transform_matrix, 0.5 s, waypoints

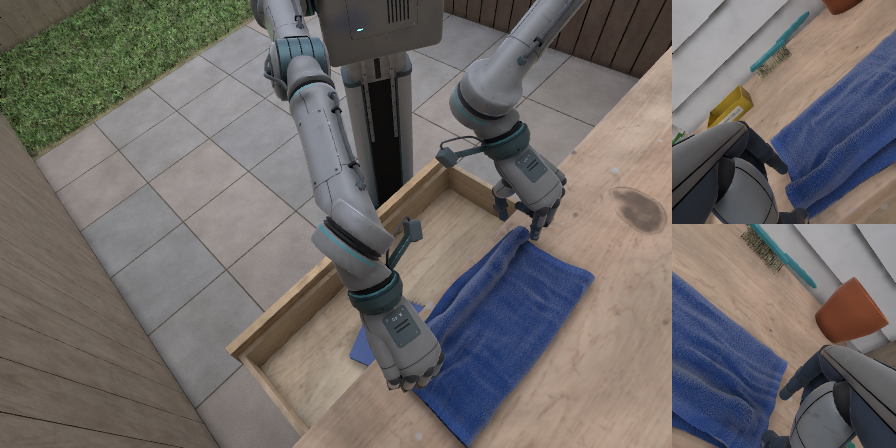R 789 -92 220, 5 -11 -99, 89 46 -1, 18, tips 15 22 122, 15 73 123, 6 36 87, -8 32 78, -18 32 70. L 602 125 218, 1 1 -100, -82 -57 -1, 21, tips 15 -20 122, 15 -76 123, 6 -36 87, -9 -32 78, -18 -32 70. Camera 938 -114 799, -57 -8 -82, 12 98 -17
right matrix: -0.462 0.885 0.050 0.789 0.879 0.465 -0.109 -0.092 -0.120 -0.007 -0.993 0.220; gripper: 0.018; thumb: 0.015 0.022 0.122; index: 0.015 0.073 0.123; middle: 0.006 0.036 0.087; ring: -0.008 0.032 0.078; little: -0.018 0.032 0.070
left matrix: 0.566 -0.825 0.008 0.602 -0.825 -0.566 0.008 0.125 -0.002 -0.011 -1.000 0.218; gripper: 0.021; thumb: 0.015 -0.020 0.122; index: 0.015 -0.076 0.123; middle: 0.006 -0.036 0.087; ring: -0.009 -0.032 0.078; little: -0.018 -0.032 0.070

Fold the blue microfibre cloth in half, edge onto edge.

right matrix: -0.462 0.885 0.053 0.789 0.879 0.465 -0.102 -0.092 -0.115 -0.001 -0.993 0.219; thumb: 0.014 0.022 0.122; index: 0.015 0.073 0.122; ring: -0.009 0.031 0.078; little: -0.018 0.033 0.071
left matrix: 0.566 -0.824 0.029 0.609 -0.824 -0.566 0.023 0.128 -0.002 -0.037 -0.999 0.218; gripper: 0.024; thumb: 0.016 -0.018 0.122; index: 0.015 -0.078 0.123; ring: -0.009 -0.031 0.077; little: -0.018 -0.033 0.070
